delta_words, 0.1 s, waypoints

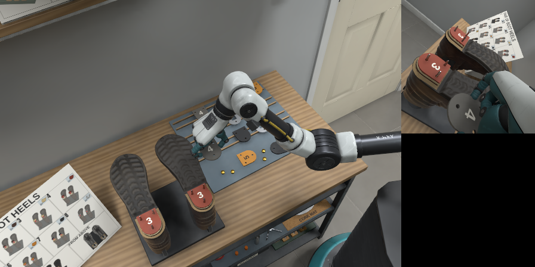R -38 887 583, 0 100 1, -88 1 -47, 34, tips 15 13 113, 15 80 113, 6 45 63, -10 42 56, -22 41 51. Base. Camera 1956, -6 81 59, 100 7 0

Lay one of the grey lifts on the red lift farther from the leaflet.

R left 32 down 10 near 59 tipnear 1 close 15t500509499i501491498m500500501r500499501l500500500 B500500500
